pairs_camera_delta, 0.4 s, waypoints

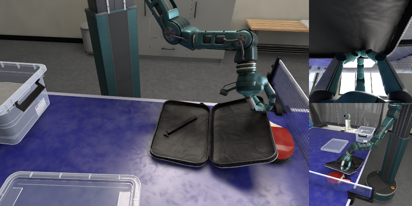R 382 16 762, 58 71 40, 59 -70 39, 2, tips 0 -7 153, 7 4 152, -11 6 154. Camera 601, 0 -78 -63

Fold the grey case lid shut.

position x=-50 y=-53 z=-30 rotation rx=-4.0 ry=+10.6 rz=-13.0 grip=-2 thumb thumb_x=+0 thumb_y=+6 thumb_z=-3 index index_x=-5 index_y=-3 index_z=-3 middle middle_x=+10 middle_y=-6 middle_z=-5
